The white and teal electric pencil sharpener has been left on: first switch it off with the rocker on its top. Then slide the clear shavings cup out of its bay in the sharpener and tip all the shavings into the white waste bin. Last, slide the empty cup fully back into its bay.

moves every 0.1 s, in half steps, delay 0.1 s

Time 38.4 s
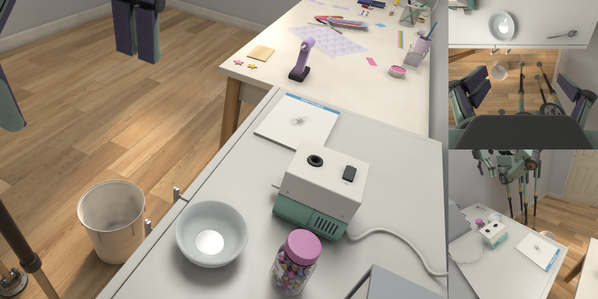C541 R473533306500600500453500412120e442515379

hold
R500506500
R500518500e500518500
R500534500e500536500
R500548500e500546500
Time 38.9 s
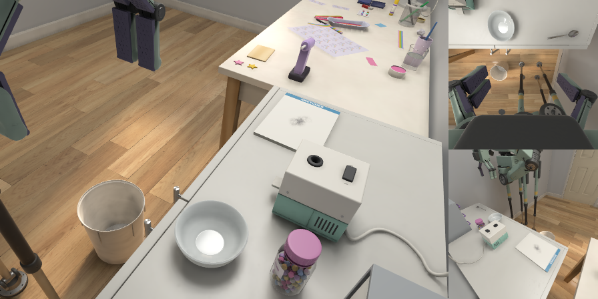C541 R473536306500600500453500412120e442517379

R500552500e500548502
R500550500e500548502
R500544500e500544500
R500540500e500542500
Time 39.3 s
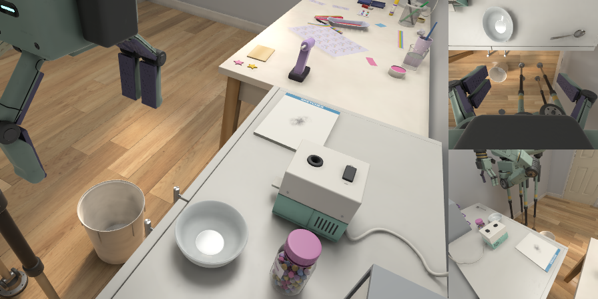C541 R473547306500600500453500412120e442527379

R500530500e501536496
R500514500
hold
hold
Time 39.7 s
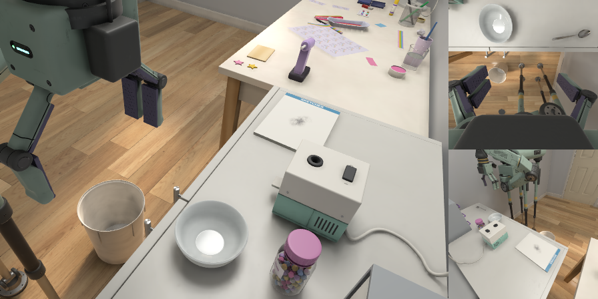C541 R473551306500600500453500412120e442534379

hold
hold
R501508531495500493460e455504528
R503516561492500485460e409512555
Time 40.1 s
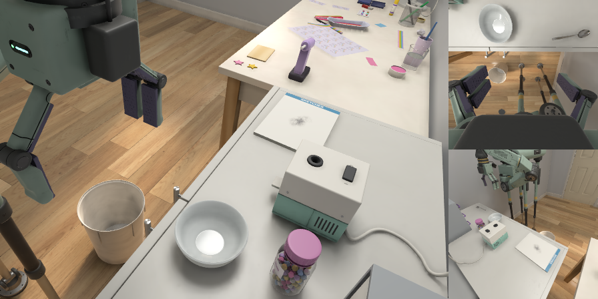C541 R473552306501600500453500412120e442534379

R503522585489500478460e375522566
R508524592487500476460e371540564
R515526599486500474460e368550555
R519526602486500472460e384568545
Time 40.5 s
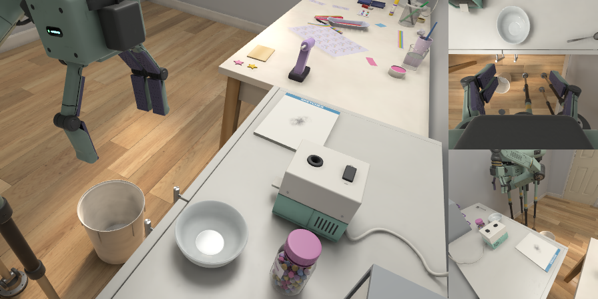C541 R474557324517598491453500412094e419539391

R528526599486500472460e430602538
R537524592486500472460e477636531
R552524587486500472500e499632518
R563522576486498474500e499602508
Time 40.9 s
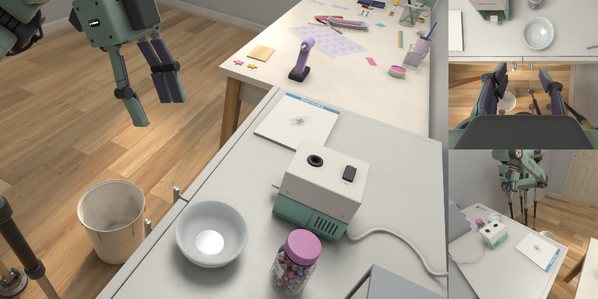C541 R483563348539589479452500412052e403567401

R580518560487498476500e512572500
R593514542489500478500e529550496
R600508519492500483500e550526493
R607502502494498487500e562506491
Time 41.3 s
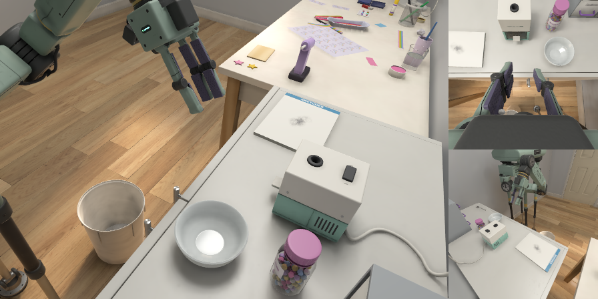C541 R499565357552581471452499412040e406578401

R604498483497498491500e571492488
R603496473499500494500e575482485
R588494469499500496500e567480484
R565494471e548482487
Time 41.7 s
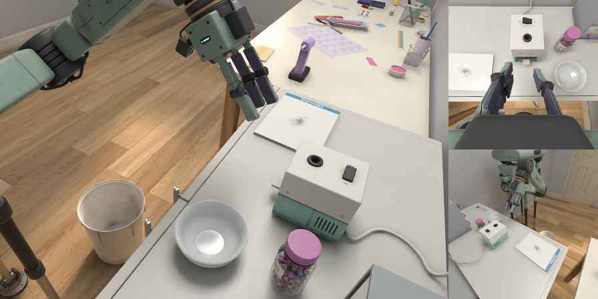C541 R522565354556577469452500412040e423576397

R535496479e530490490
R514498490
hold
hold
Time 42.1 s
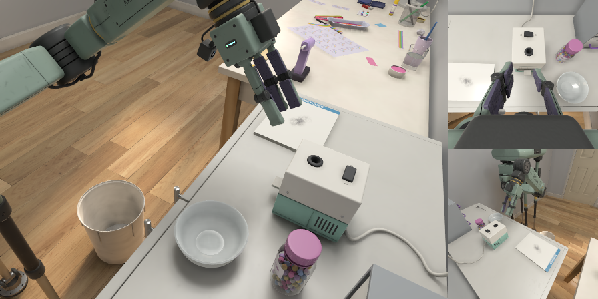C541 R526564351556577469453500412040e427574396

hold
hold
R500498498
hold
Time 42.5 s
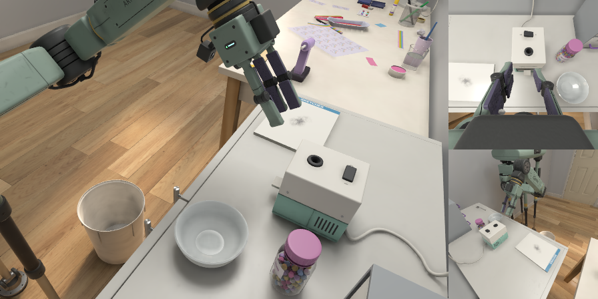C541 R527564351556577469453500412040e427575396

R500500498
hold
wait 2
R532500491
R566502480
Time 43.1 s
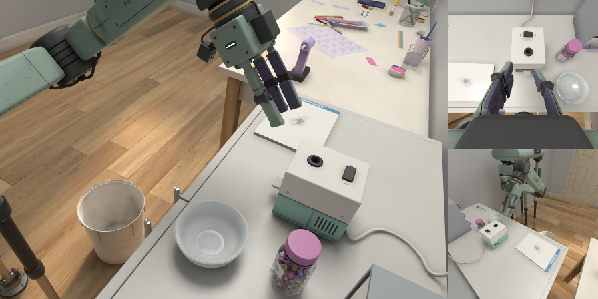C541 R527564351556577469453500412040e427574396

R589506473e567480474
R597508472
R594514469500498498500
R581522470
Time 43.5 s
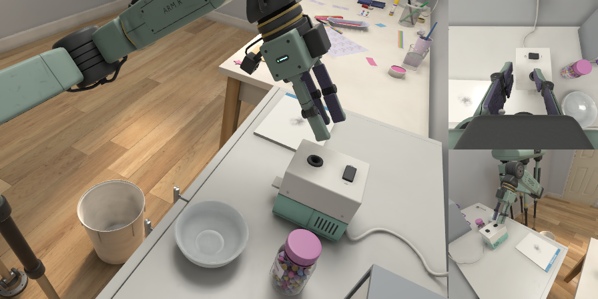C541 R548566344556577469452499412040e444571388

R560528477e538500475
R537530483e518504489
R517528492
R507524497
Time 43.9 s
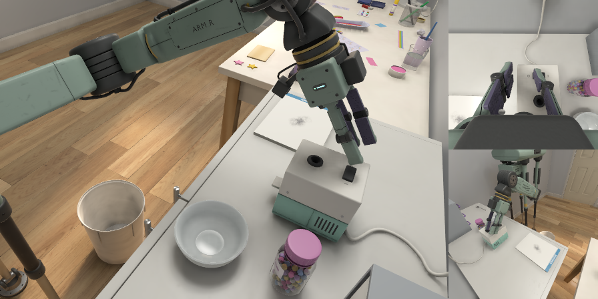C541 R557572340556577469453500412040e450571385

R502516500
R500504500
R498488502
R491472505
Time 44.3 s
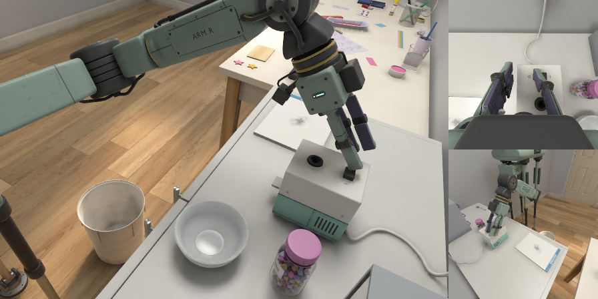C541 R557573340557576469453500412040e449573385

R468468511499500496500
R440476519497500493500e451512531
R418488524494500489500e427534542
R401498524492500485500e406554545
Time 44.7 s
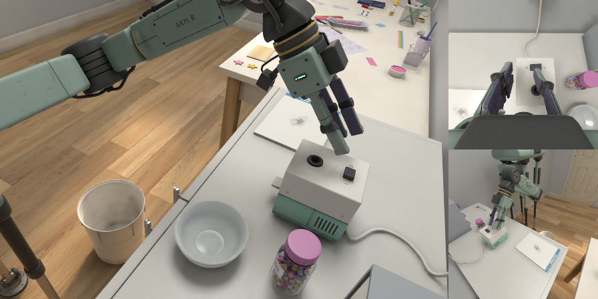C541 R549568343560574469453500412040e444573388

R397514523490502484500e402576536
R406528518490502484500e404586522
R425544515492502489500e416586510
R448550508495500491500e437572499
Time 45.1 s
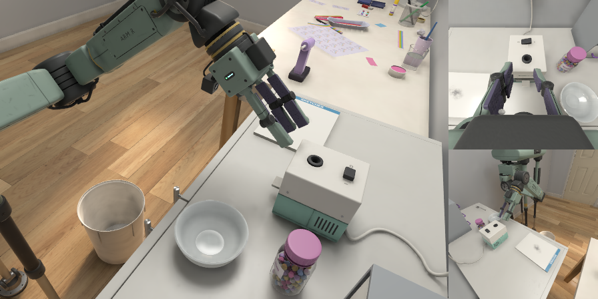C541 R528572348568564464453501412040e424588396

R475534502
R492514501498502500500
hold
hold
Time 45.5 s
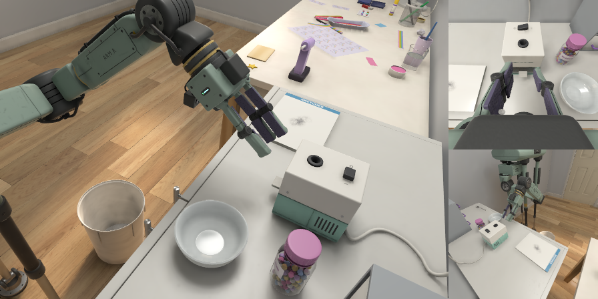C541 R523578348570561463453500412040e415598395

hold
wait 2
R500502502
hold
hold
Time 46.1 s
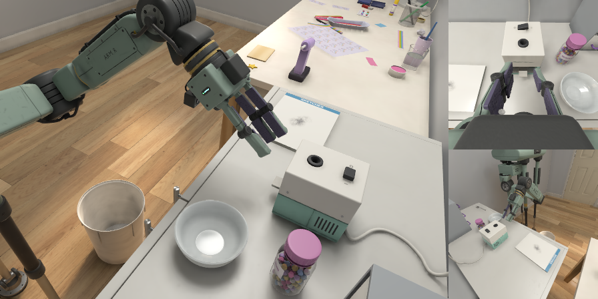C541 R523578349570561463453500412040e415598395

hold
R505526497
R509554495
R515572492e492544485
R518572490e492542485
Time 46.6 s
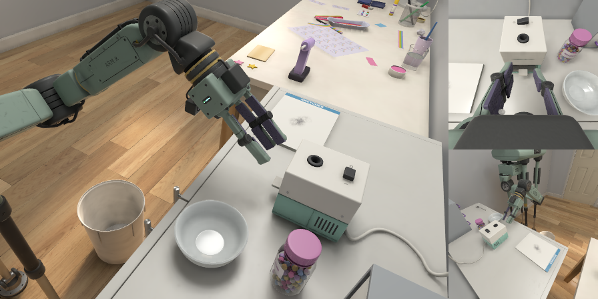C541 R524584348569561463453500412040e415602394

R518558490
R516544490
R511528494
R507514495
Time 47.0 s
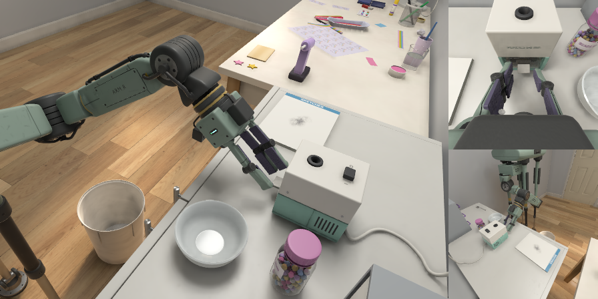C541 R528596346570561462453500412040e414610391

R504506499
hold
hold
R500500500500500500460
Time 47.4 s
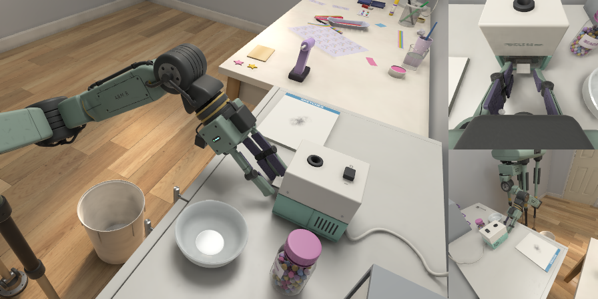C541 R529598346570561463453500412040e415611390

hold
hold
hold
hold
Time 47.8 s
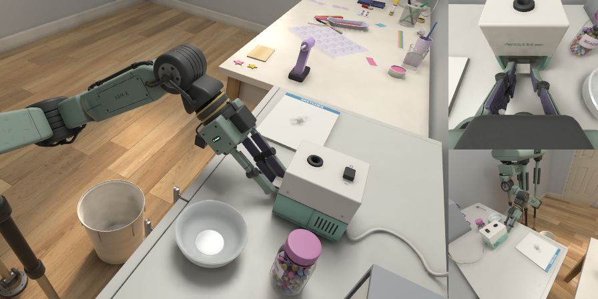C541 R529598346570561463453500412026e415611390

hold
hold
hold
hold
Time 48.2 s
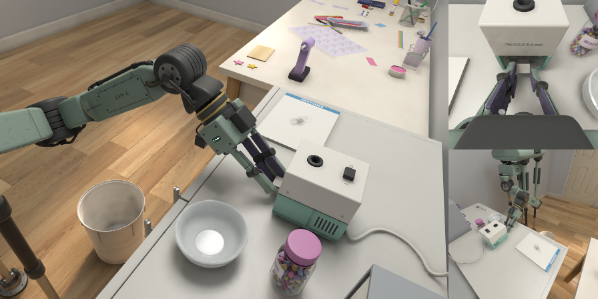C541 R529598346570561463453500412025e415611390

hold
Re507510493
R500498500e522536475
Re534556459
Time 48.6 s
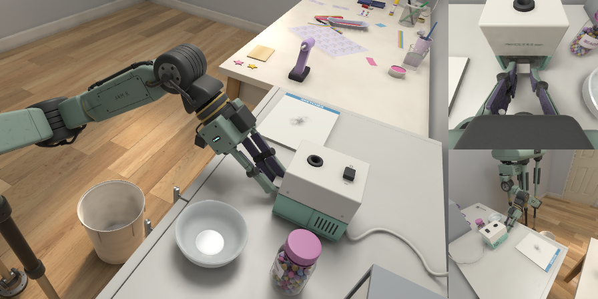C541 R529598346570561462453500412025e417615388

Re542560450
Re540554449
Re540548447
Re540542449
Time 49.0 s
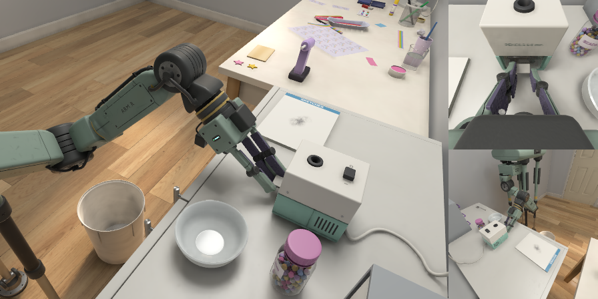C541 R529598346569561462452500412025e423624380

Re540538447
Re538532447
R496500501e526524459
R487500506
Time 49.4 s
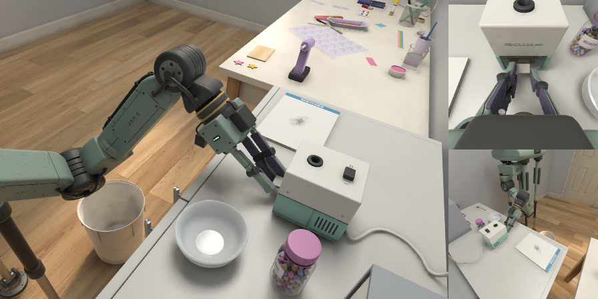C541 R529598346569561462452500412025e431632369

R474498514
R458498522
R445500528
R434500537
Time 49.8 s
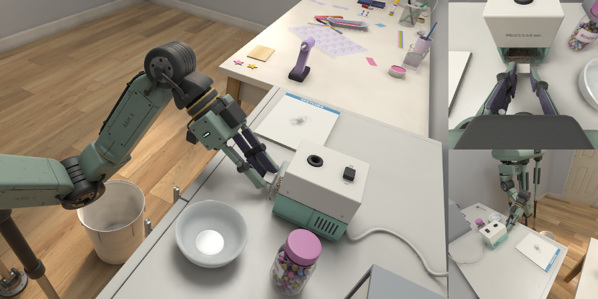C541 R524598348570561463453500412025e430635366

R434490549500492502500
R437476569500476502500
R447470587500464502500e466490525
R455470598500454500500
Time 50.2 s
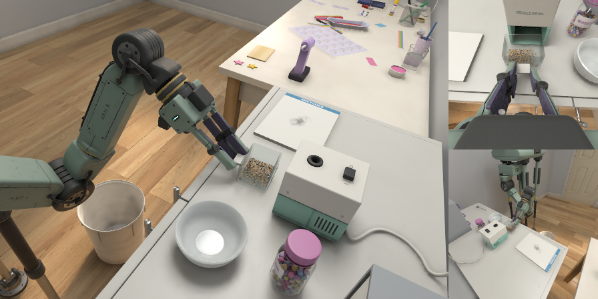C541 R510596359572561468460500408025e423637368

R464478604500450500500
R470490607500448500500
R473502611500448500500
R476512610502448500500e475506502
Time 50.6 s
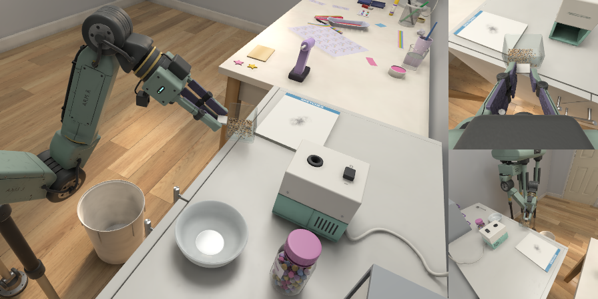C541 R502591381579561495494499400025e417635372

R480522608502446500500e478510497
R482532607500446500500e484516487
R483544601500446500500e480518483
R486552597502448500500e481520479
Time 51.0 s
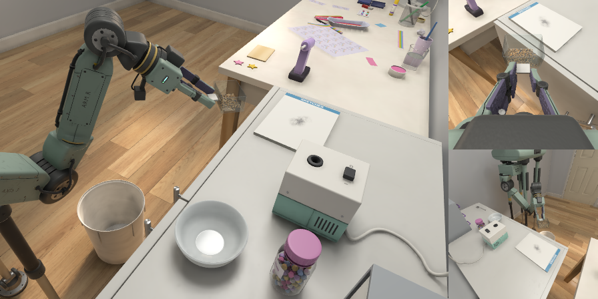C541 R497596404575562525533499405025e412638371

R486562593502448500500e488526472
R487572587500446500500e497528465
R488578577502448500500e504530458
R487586571502448500500e513532453
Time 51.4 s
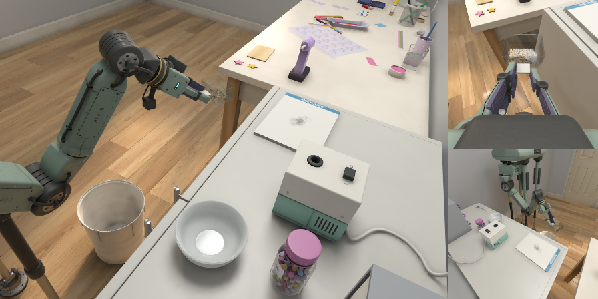C541 R494608424559562551566499425025e410642366

R487594563502446500500e513530451
R486598553502446500500e510526457
R484602540502448500500
R481606532500448500500
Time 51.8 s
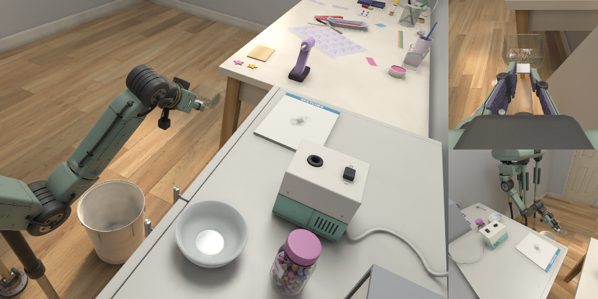C541 R490627438535562570589500455025e412648357

R479606521500448500500
R474608512500448502500
R469608503502448502500e509508479
R462608494502450500500e506506485
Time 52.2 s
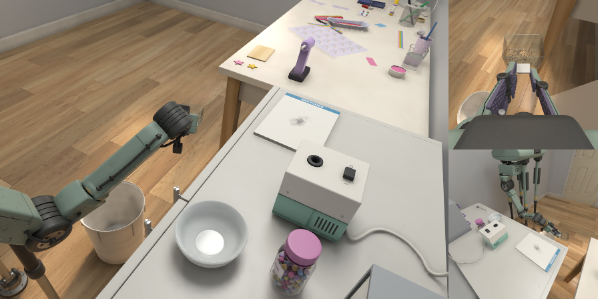C541 R485650444506562578600500492025e415651350

R455604487500450500500
R450600484500450500500
R444594480500452500500
R437592476500452500500
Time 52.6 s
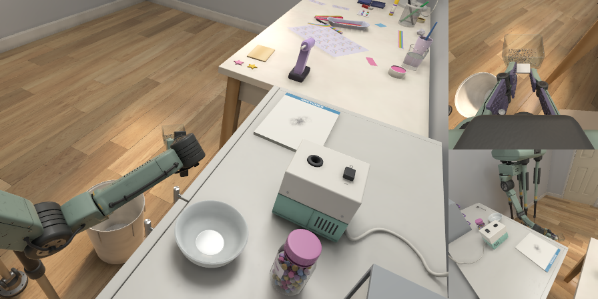C541 R476672442477561576596500529025e416653347

R431588476498452500500
R429580475498456500500
R423578474498456500500
R423570476500458500500
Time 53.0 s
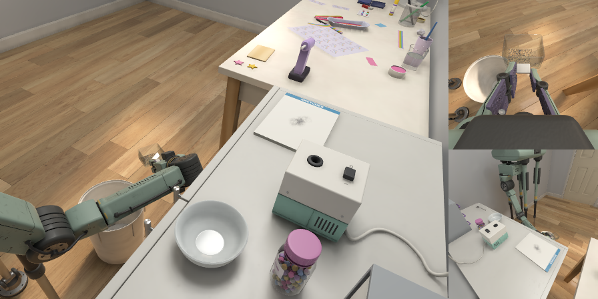C541 R461691437452562563580500561025e418653345

R416568479500458500500
R412566481500460500500e491498509
R416560483500464500500
R421550486500468500500
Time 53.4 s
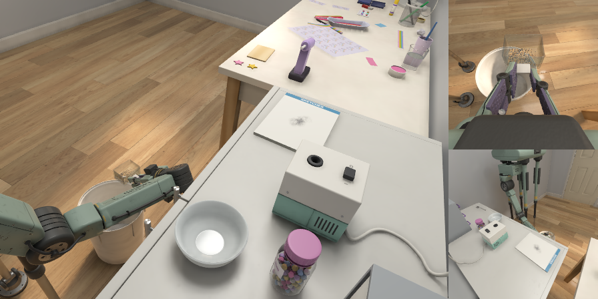C541 R443706433436562546558500582025e417653345

R437540489498474500500
R453530493498480500500
R468518495500488500500
hold
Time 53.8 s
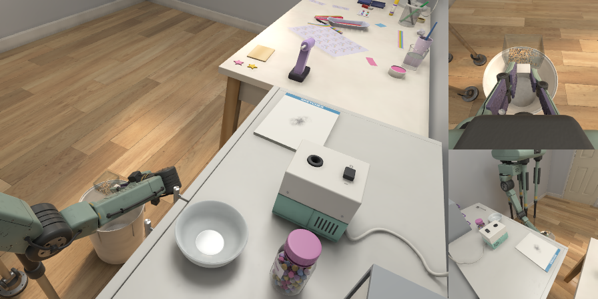C541 R429715430428562531540500592025e415653346

R498502500500498500500
hold
hold
hold
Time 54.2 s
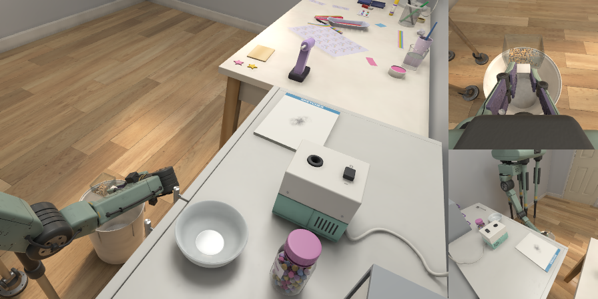C541 R428716430427562529537500593025e415653347

hold
hold
R494502487479520517500
R489504476457542534500
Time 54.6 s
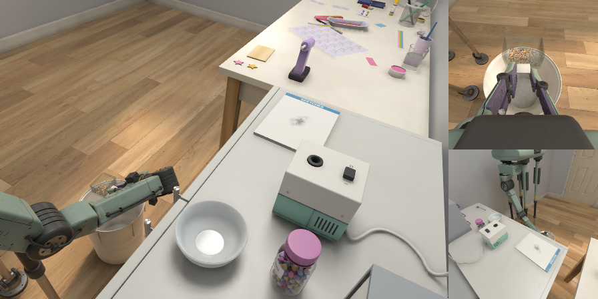C541 R428716430427562529537500593025e415653347

R484504469439552545500
R482498469432554548500
R480494471428554552500
R481492475425552557500
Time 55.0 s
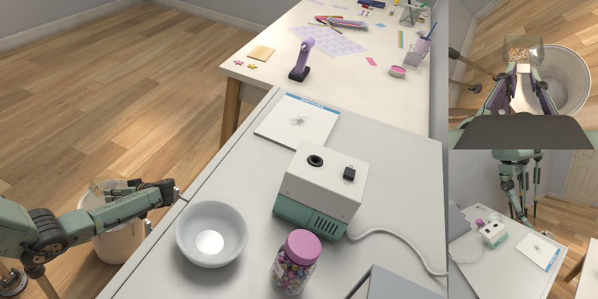C541 R424716423421550534560555559025e413655341

R482488483422548559500e492502501
R485484492420544559500
R488482498418540561500
R493480503418538563500
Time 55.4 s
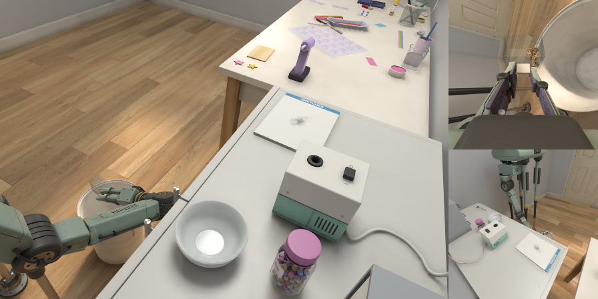C541 R420713420415535538537593496025e412655341

R499480508418532563500
R502482510418528563500
R508484515416524564500
R510490516420520561500
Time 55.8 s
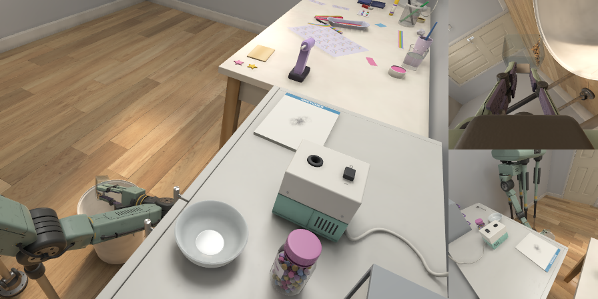C541 R420710422412521542492582443025e414654345

R511492518427514556500
R512496516438508547500
R507498509463504529500
R502500502487502508500
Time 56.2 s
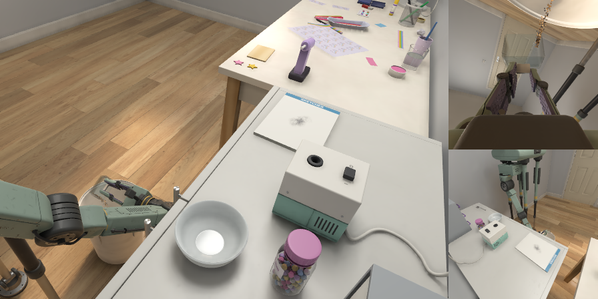C541 R423708425411506544459531414025e424647352

R500502500
hold
R500500500500500500500
hold
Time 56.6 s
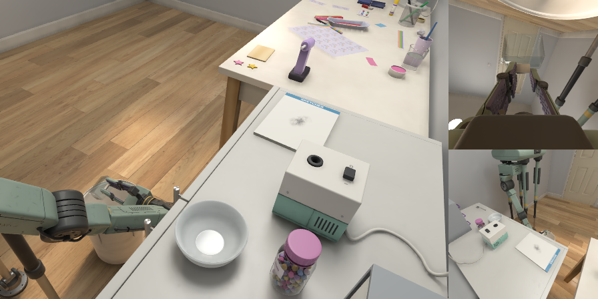C541 R423708426411505545458524413025e425647352

hold
hold
hold
hold
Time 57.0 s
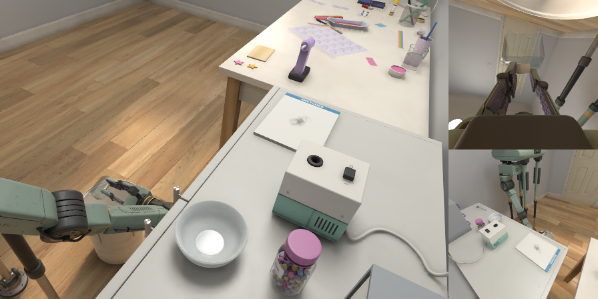C541 R423708426411505545458524413025e425647352

hold
hold
hold
R520482515510502489500
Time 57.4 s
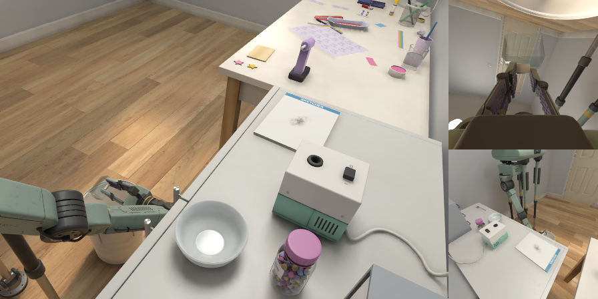C541 R423708426411505545458524413025e425647352

R544462531522504475500
R564442542532506460500e474504510
R574428545540506449500
R578416546545506440500
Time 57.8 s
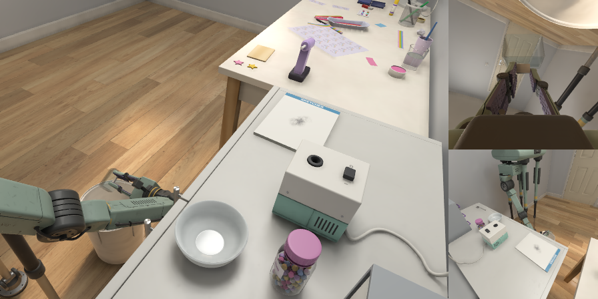C541 R431701431414514548461543418025e422648353

R575412542546506436500
R570410533544506434500
R569404524541504429500
R564400516536504424500
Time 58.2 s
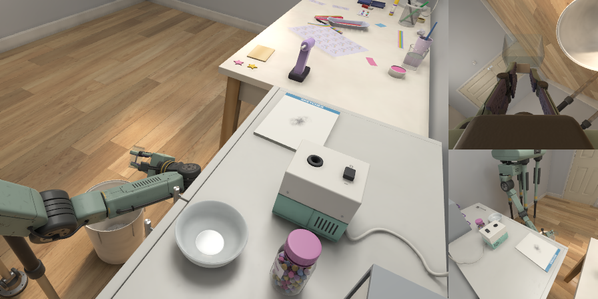C541 R447682440428535560488579440025e417649353

R562396507532504422500
R559394497528504423500e488508488
R558392489521506424500e491506493
R555394482515510429500e495504493
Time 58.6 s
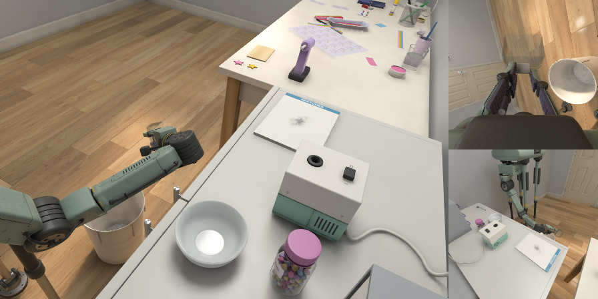C541 R461660441456554572536584459025e414651350

R556392474510512431500e499502496
R554394466503516438500
R554394462501522441500
R555398458496528445500
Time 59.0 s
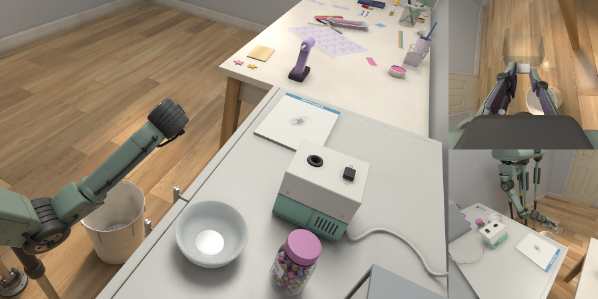C541 R472637435493562578570559459025e414652349

R557398454490534448500
R556402450484540455500e510476540
R561404446479546463500e512468552
R563412441478554470500e520460556
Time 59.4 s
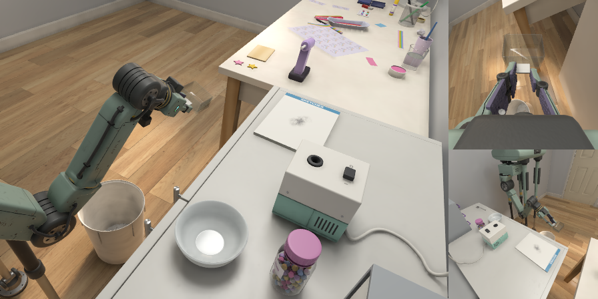C541 R484615425535562570574527439025e416649354

R569416433477564478500e526452558
R572424424480572485500e530448557
R571438416485576492500e531450547
R569456401490580497500e527456538
